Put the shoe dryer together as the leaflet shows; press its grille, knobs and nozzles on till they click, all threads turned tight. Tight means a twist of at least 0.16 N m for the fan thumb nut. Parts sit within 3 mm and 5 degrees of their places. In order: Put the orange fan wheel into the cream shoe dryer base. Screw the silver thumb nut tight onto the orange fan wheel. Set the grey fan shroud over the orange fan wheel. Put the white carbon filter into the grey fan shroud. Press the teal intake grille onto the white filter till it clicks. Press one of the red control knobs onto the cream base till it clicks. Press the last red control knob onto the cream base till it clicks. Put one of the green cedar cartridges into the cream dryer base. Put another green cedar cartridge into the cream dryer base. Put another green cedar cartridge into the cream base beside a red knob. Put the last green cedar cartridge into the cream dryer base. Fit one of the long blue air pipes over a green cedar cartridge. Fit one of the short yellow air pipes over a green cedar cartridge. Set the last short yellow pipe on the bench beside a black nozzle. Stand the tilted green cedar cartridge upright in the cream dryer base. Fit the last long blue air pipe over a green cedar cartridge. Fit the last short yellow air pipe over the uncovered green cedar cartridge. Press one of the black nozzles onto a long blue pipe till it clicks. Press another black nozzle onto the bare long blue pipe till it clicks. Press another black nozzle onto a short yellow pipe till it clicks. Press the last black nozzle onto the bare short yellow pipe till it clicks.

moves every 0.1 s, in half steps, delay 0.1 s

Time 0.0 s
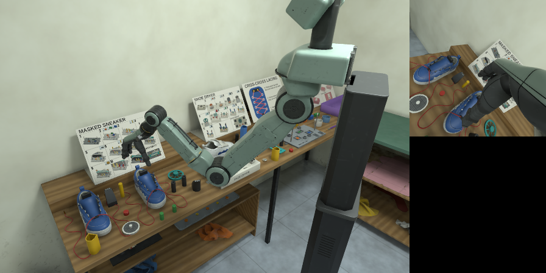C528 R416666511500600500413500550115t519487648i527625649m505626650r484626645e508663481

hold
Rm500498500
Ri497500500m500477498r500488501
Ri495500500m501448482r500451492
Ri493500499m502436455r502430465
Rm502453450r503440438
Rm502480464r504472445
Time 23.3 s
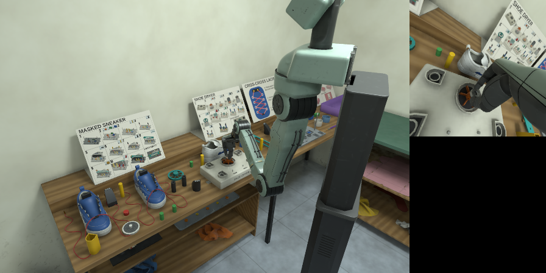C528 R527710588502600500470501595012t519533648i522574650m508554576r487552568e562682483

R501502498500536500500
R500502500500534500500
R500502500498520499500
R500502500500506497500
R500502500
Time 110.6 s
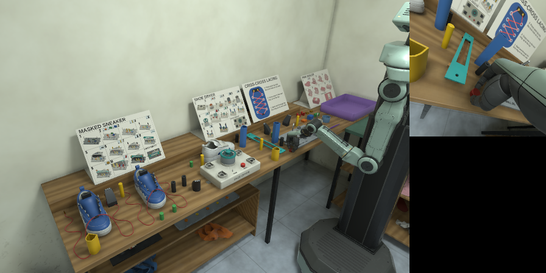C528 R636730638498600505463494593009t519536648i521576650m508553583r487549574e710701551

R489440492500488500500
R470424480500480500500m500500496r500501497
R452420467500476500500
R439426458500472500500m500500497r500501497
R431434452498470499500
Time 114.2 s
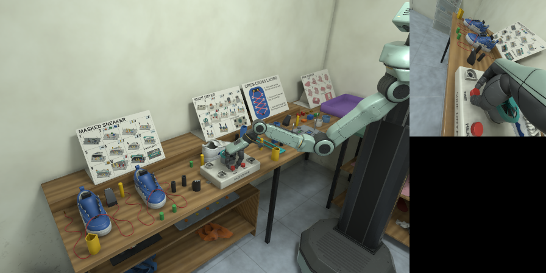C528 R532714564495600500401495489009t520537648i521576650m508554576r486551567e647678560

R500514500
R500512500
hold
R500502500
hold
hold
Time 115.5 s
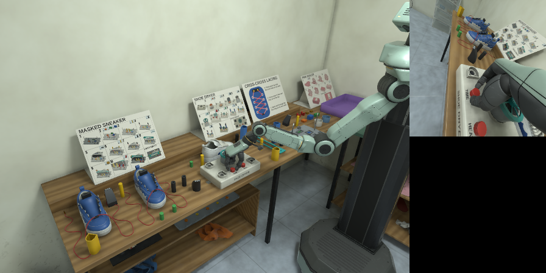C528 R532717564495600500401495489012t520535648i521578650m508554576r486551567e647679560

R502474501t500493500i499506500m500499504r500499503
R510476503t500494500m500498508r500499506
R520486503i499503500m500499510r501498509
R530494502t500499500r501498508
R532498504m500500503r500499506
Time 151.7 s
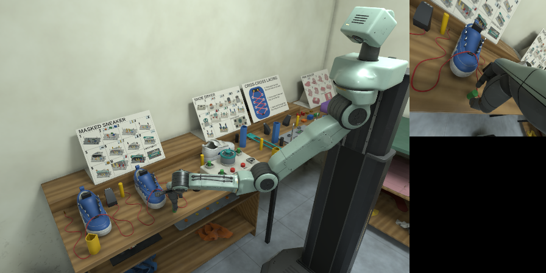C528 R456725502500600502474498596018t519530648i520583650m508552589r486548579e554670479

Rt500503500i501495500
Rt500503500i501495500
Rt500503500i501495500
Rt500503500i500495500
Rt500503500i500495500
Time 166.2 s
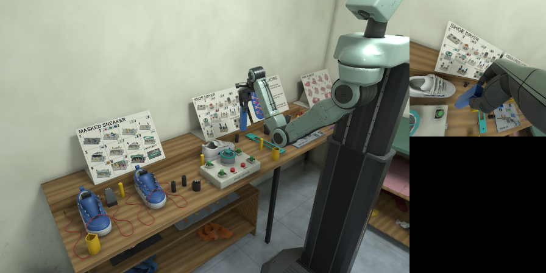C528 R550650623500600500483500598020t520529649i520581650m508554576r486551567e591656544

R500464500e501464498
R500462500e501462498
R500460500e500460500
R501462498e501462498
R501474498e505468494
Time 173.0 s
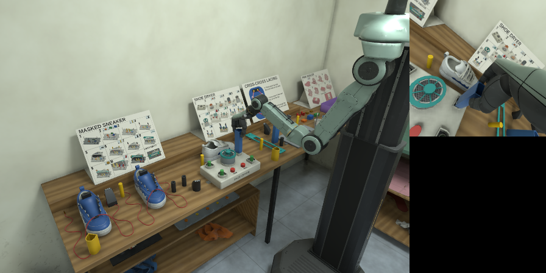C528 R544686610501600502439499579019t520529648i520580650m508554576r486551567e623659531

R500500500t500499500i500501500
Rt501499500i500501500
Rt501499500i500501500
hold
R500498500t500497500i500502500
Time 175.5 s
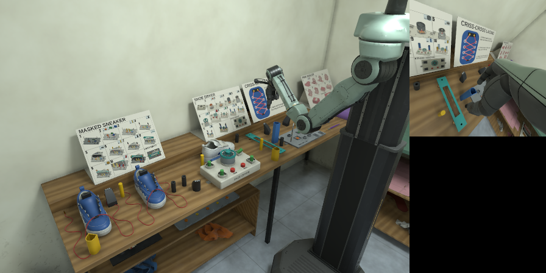C528 R598658654500600499538500592038t519517649i520596649m508552590r487548580e623646558

R572510558501536498500
R567524554503536500500
R551550542503538500500
R534574528500538500500
R517586515500536500500
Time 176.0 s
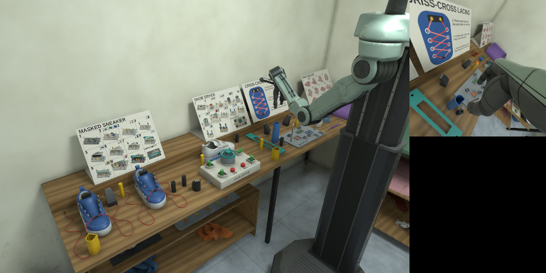C528 R615666668500600499568500573038t519517649i520596649m508552590r487548580e626640568

R505588504503534500500
R498578499503528500500
R498560499501520498500
R498538499501512498500
R498522499
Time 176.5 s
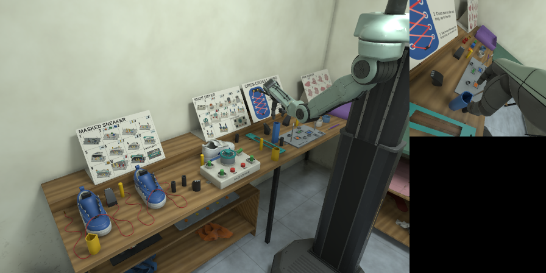C528 R617686669501600499585500553038t519517649i520596649m508552590r487548580e625637570

R500512500
R501506498
hold
hold
hold
R500524497t500503500i500497501
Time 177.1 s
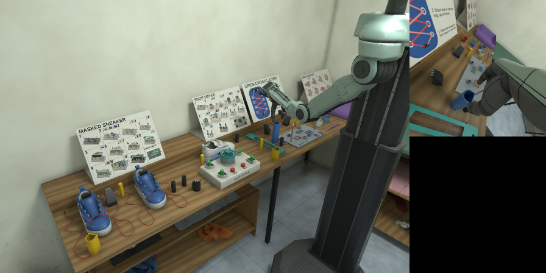C528 R617689669501600500585499552038t519517649i520596649m508552590r487548580e624637570

R498548496t500505500i500495501
R498548496
R500536497500500503500t500504500i500495500
R500524497t500503500i500494500
R501514498t500503500
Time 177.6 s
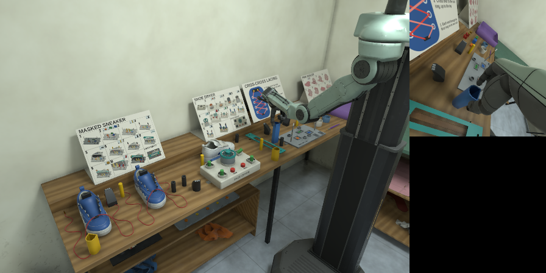C528 R616698669500600500586500552031t520521649i520591650m508552590r487548580e625638569

Rt500503500i500494500
Rt500504500i500494500
Rt500504500i500494500
Rt500504500i500494500
Rt500499500i500498500
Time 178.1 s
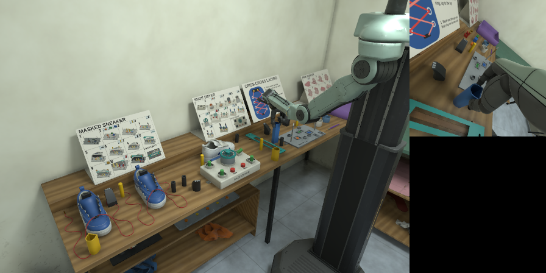C528 R616700668500600500585500552022t520526649i520583650m508552590r487548580e625638569

Rt501506499i501492498m500500499r500500499
Rt501514497i502485496m500500496r500500496
Rt502520495i503481494
Rm500500496r500500496
R500500500t501520496i502481495m500500496r500500497
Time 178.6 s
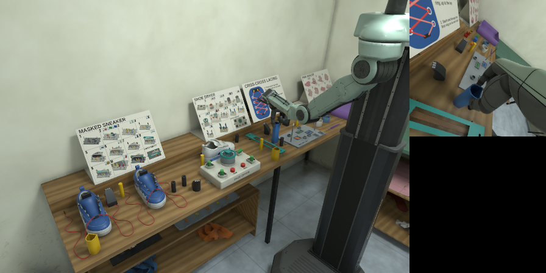C528 R616700668500600500585500552019t520527648i521580650m508552586r487548576e625638569

R498494499i502481495m500500496r500500497
R495468496500496500500m500500496r500500497
R489438492500488500500m500500496r500501497
R472424477500480500500
R452422460500474500500m500500497r500501497
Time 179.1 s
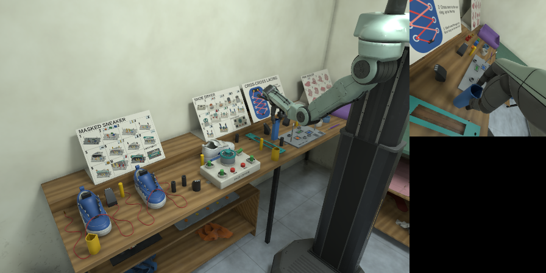C528 R614691667499600500582500557019t519528649i520580650m508552580r487549571e625640567

R440426451500472500500
R433432446498472499500m500501497r500501497
R430436446498470499500
R430438446498470499500
R431436445498472499500m500501500r500501499
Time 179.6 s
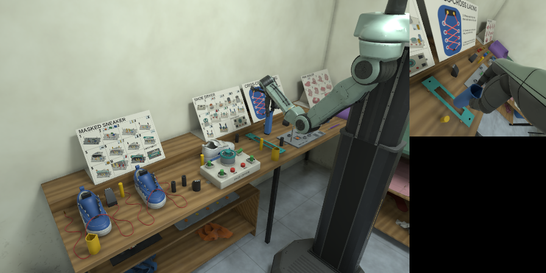C528 R597672653500600501564500577020t519528649i520580650m508553576r487551568e621646558

R431434445500472500500
R430436446499470502500
R430436446497470500500
R430436446497472500500
R429438445497470500500
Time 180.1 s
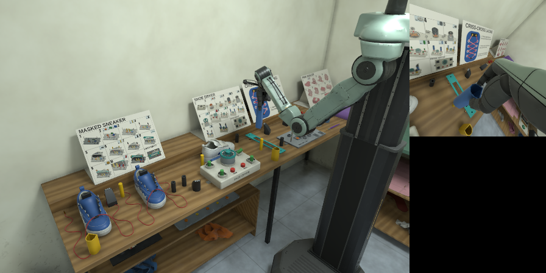C528 R580656639500600501543499590020t519528649i520580650m508554576r487551567e614646553

R424446442498470499500
R422456438500472500500
R419468435499472502500
R417480434499470502500
R415492433498470499500
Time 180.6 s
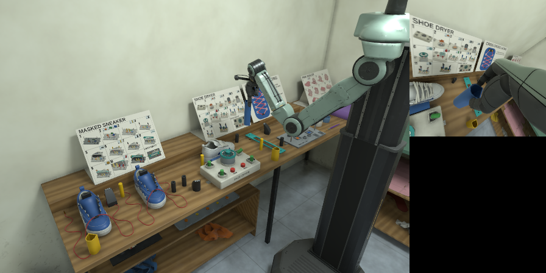C528 R557642621500600501513499599020t519528649i520580650m508554576r487551567e604643548

R415498433498472499500
R415500433499472502500
R415502433499470502500
R417510434499470502500
R419520435499472502500
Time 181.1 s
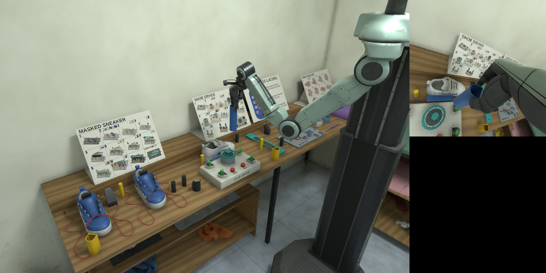C528 R535642604501600500488500599020t519528649i520580650m508554576r487551567e596642540

R422534438499472502500
R427548441500470503500
R431560445500470503500
R436566448499472502500
R438572452499472502500
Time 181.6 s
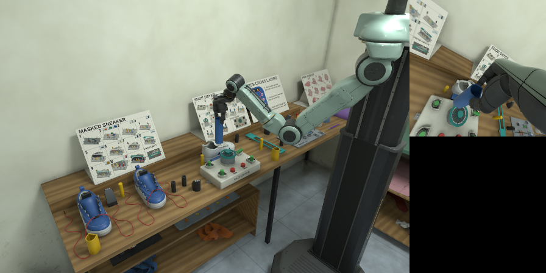C528 R512654585501600500458500591020t519528649i520580650m508554576r487551567e593644531

R446576458500472503500
R464572471500476503500
R482560484500484503500
R494540495499492502500
R500524500499496502500
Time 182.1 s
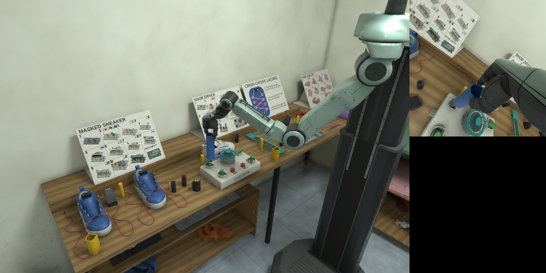C528 R501673577501600500440500580020t519528649i520580650m508554576r487551567e596648526

R502512501
hold
hold
hold
hold
R498520503499502502500
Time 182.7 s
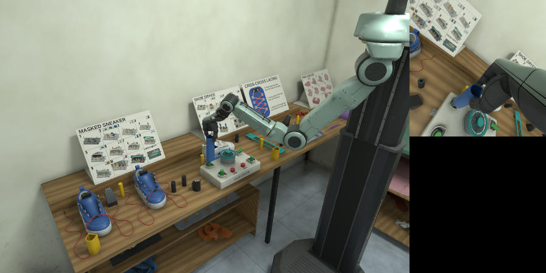C528 R501675577500600500439500579020t519528649i520580650m508554576r487551567e597649526

R495536504496502502500
R496532502
R499518502
R503516500
R503518500
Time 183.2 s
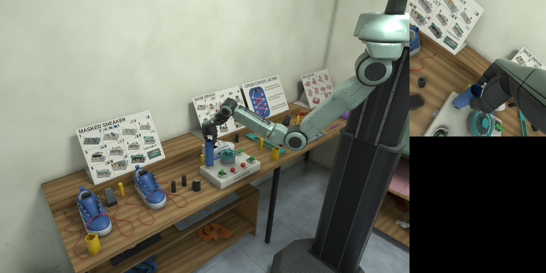C528 R500681578500600498440501580020t519528649i520580650m508554576r487551567e598649526

R500522500
R500524500
R500518500
hold
Rt503519495
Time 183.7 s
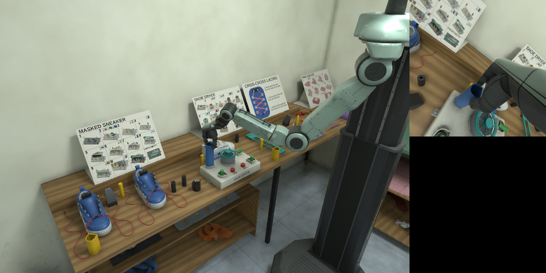C528 R500687578499600498440501580020t519528649i520580650m508554576r487551567e600650525

hold
Rt502515497i502485496
R500500500t501505499i501495499
Rt499500500i500501500
Rt500499500
Ri500501500
Rt500499500
R500498500t500497500i500503500
R500494500t500493500i499509499m500499504r500499504
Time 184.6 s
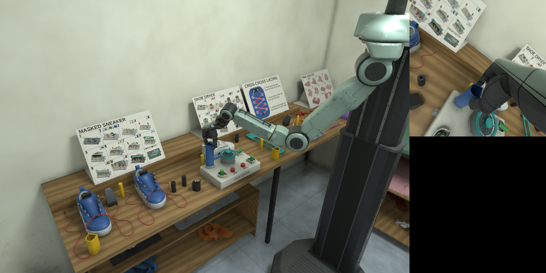C528 R500687578499600498440501580024t519526648i520582650m508554576r487551567e600650525

R500486500t500491500i499511499m500500507r500498506
R500462500500502500500t500491500i499511500m500500507r500499506
R503436500499506502500t500495500i500506500m500500507r500499507
R512416504498518503500t500499500m500499506r500499506
R527412510496530505500m500499505r500499505
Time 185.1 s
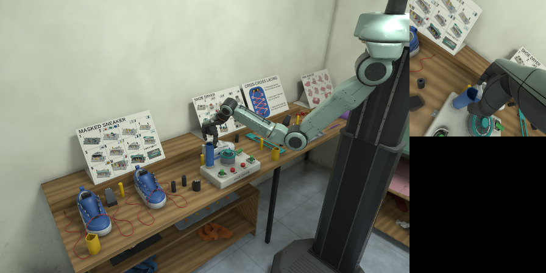C528 R501678578498600498442501581040t519515649i519595650m508554584r487550574e598649526

R554432517496534505500
R579462528496536505500r500500502
R592492533496536505500m500500501
R597510534496536505500
R597524534498536506500
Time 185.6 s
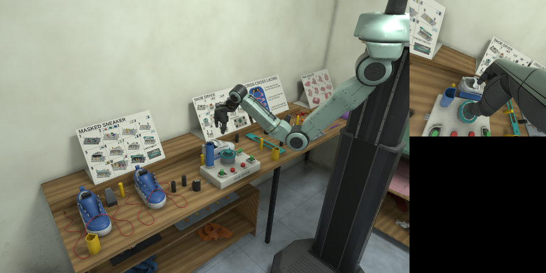C528 R517664583491600497470500595039t519516649i519596650m508553589r487549580e602651527

R594530534498536506500
R594536531499536504500
R594538531501536506500
R592538533501536506500
R591538532501536506500
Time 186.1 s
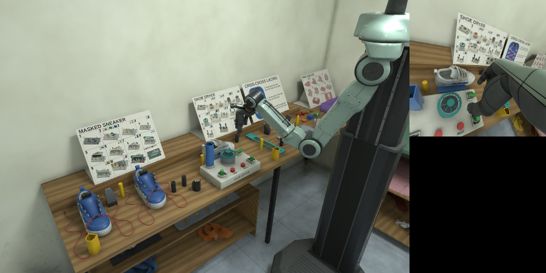C528 R542671593483599500504501600039t519516649i519596650m508553590r487549580e619659524

R592538530501536506500
R592538530502536504500
R591536532504536505500
R589536531504536505500
R590536529504536505500
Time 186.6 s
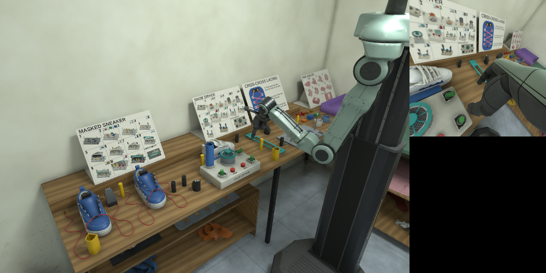C528 R567682602478597508537501593039t519516649i519596650m508553590r487549580e633664519

R590536529505536504500
R587536530506536505500
R587540530506536505500
R583546529505536504500
R574554524505534504500
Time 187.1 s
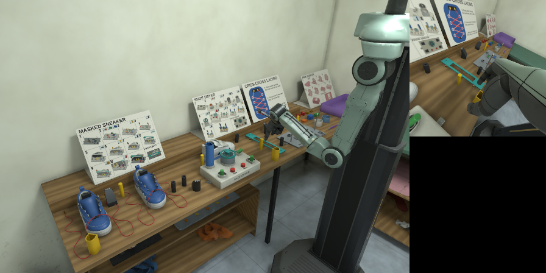C528 R592692611477595520566501575039t519516649i519596650m508553590r487549580e643666513

R550556517506528502500
R524552508504520501500
R507538500503510500500
R500522500
R498512499
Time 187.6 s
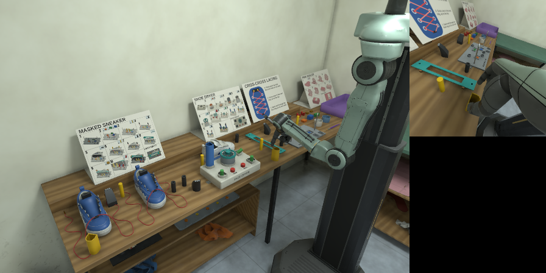C528 R604705615479594528581501558039t519516649i519596650m508553590r487549580e646666511

hold
R500500500
hold
hold
R498524499t500504500i500496500
R500546497t500505500i500495500
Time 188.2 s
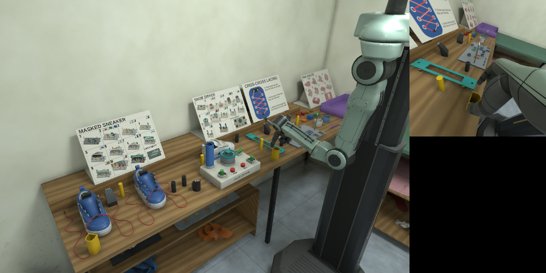C528 R604707615480594528581500558039t519516649i519596650m508553590r487549580e646666511

R500548497i500495500
R498536499t500504500i500495500
R498524499t500504500i500495500
R501512498i500496500
R501506498t500504500i500496500
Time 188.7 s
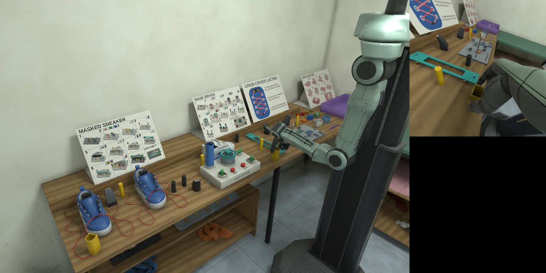C528 R604718615480594528581500558028t519523649i520588650m508553590r487549580e646666510

Rt500504500i500496500
Rt500504500i500496500
Rt500504500i500496500
Rt500504500i500496500
Rt501500500i500499500
Rt501506499i501493499m500500499r500500499
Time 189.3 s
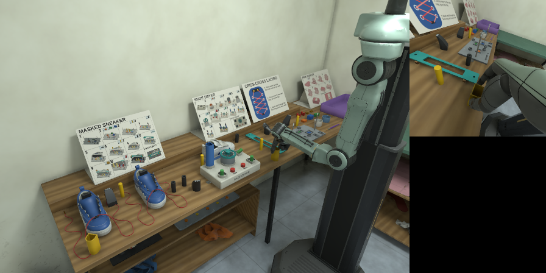C528 R604718614480594528581500558021t519528649i520583650m508553590r487549580e646666510

Rt501514497i502486497m500499496r500500496
Rt502519495i503481495
Rm500500496r500500496
R500494500t502520495i503481495m500500496r500500497
R502466501500488500500m500500496r500500497
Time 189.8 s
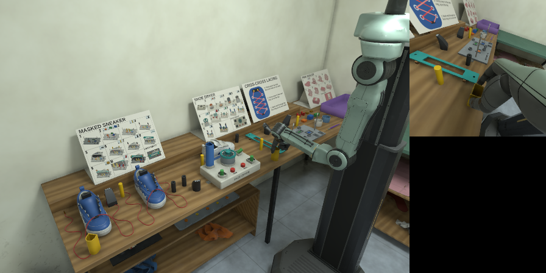C528 R604718614480594528581500558018t520529648i520582650m508552585r487549575e646666510

R502440501500476500500t501519496m500500496r500500497
R502434501500468500500m500500496r500501497
R502440501500464500500
R500444500500464500500m500500497r500501497
R494444498500464500500
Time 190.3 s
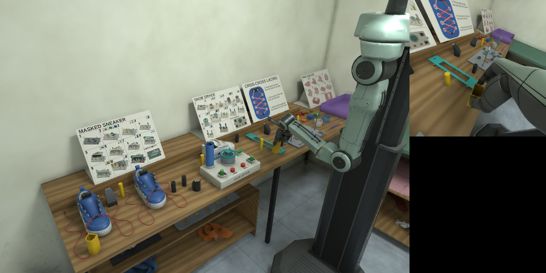C528 R604703615473594521563500578018t519529649i520582650m508552579r487550571e649666506

R488446493500464500500t502519495m500501498r500501497
R480452490500464500500
R470460483500464500500
R462470477500464500500m500501499r500501499
R456482475499464502500
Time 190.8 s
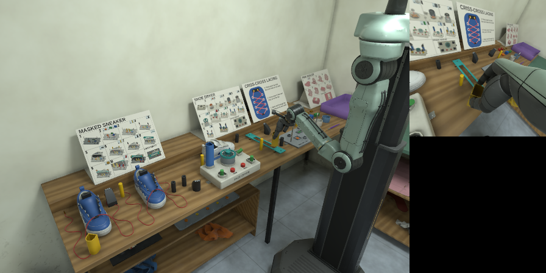C528 R599690612469594512536500593019t519530648i520582650m508553577r487551568e651667505

R453490473500464503500
R451496472502464501500
R451500472500464500500
R453500473499464502500
R453500473499464502500
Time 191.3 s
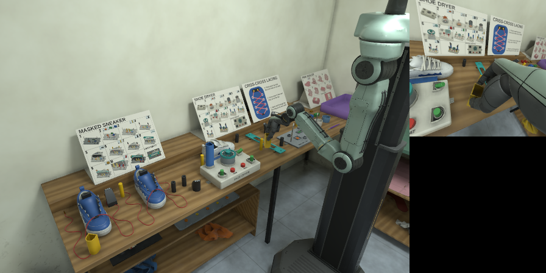C528 R585688603467594500498500600019t519530648i520582650m508554576r487552567e651667504

R450500473499464502500
R450500473499464502500
R451500472499464502500
R451502472499464502500
R451504472499464502500
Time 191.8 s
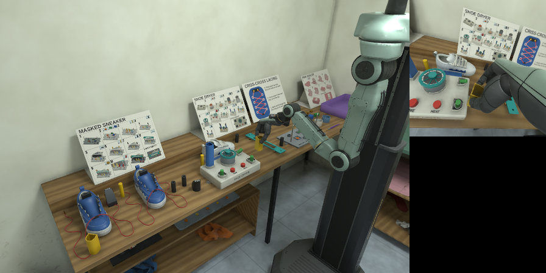C528 R571688595468594488464500593019t519530648i520582650m508554576r487552567e649666507

R453506473499466502500
R463510480500472500500
R477514488500478500500
R488516493499488502500
R497516498
